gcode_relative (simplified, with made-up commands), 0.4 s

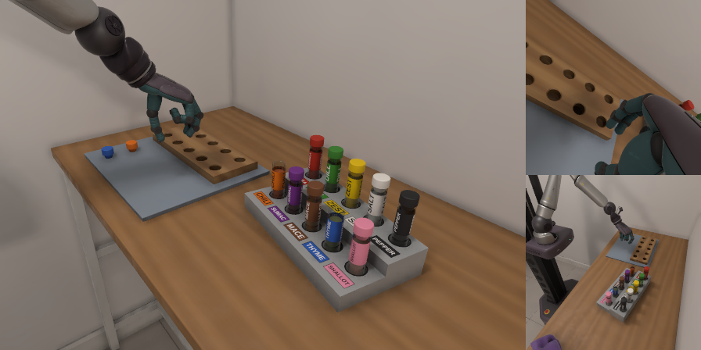R 513 238 131, 0 0 -100, 99 -11 0, 44, tips 15 17 125, 24 77 125, 7 77 125, -10 40 66, -21 39 59. Base. Camera 184 -438 435, 57 67 -48, 77 -64 2

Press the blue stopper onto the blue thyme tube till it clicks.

G91 G1 X-31.5 Y92.2 Z-19.2
